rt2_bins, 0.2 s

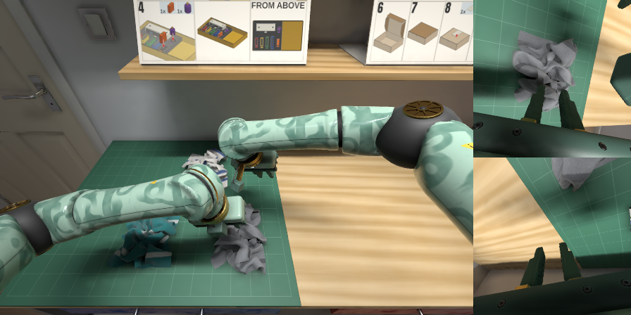R 556 -84 927, 30 -41 -86, 30 90 -33, 25. L 405 16 908, 24 -25 -94, -6 -97 25, 24. Base. Head 0 43. Camera 153 2 1367, 73 0 -68, 0 -100 0

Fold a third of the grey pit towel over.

0 128 128 128 128 128 128 198 128 128 128 128 128 128 200 128 137 128 128 128
